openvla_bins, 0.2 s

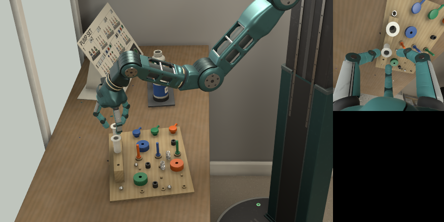R -168 46 1602, 5 82 57, 98 5 -16, 44, tips 0 -30 152, 26 15 152, -26 15 152. Base. Camera 1094, -5 -83 -56

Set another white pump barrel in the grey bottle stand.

127 136 127 126 127 126 76 128 128 128 128 128 128 128 128 128 128 128 128
